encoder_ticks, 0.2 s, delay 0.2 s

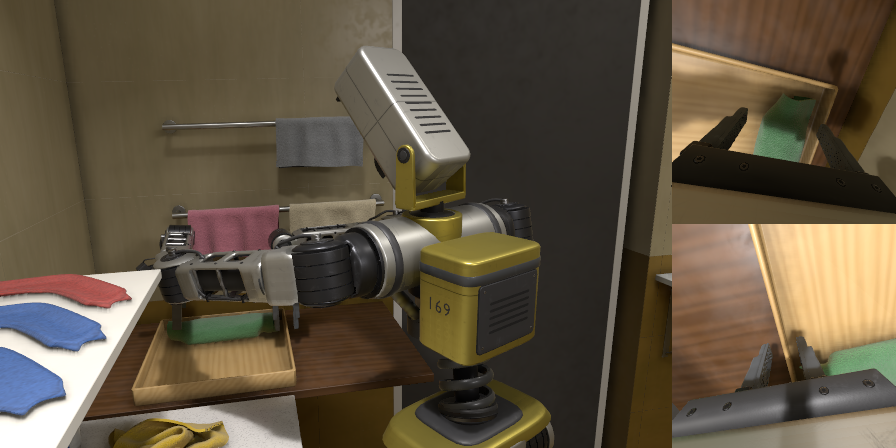R joints 79 -4 -87 68 78 -90 96, 447 89 66, 0 0 -100, 40 92 0, 35. L joints 79 32 -75 53 71 -83 -93, 623 301 88, 18 6 -98, 91 -39 14, 97. Torso joints 411. Base. Camera -545 582 571, 82 -53 -23, -55 -83 -3
2946,2000,1062,2826,2937,1029,3139,35,2946,2417,1195,2652,2852,1103,989,97,411,0,0,2048

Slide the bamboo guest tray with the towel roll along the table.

2928,1994,1054,2810,2926,1043,3134,31,2946,2417,1195,2652,2852,1103,989,97,411,0,0,2048
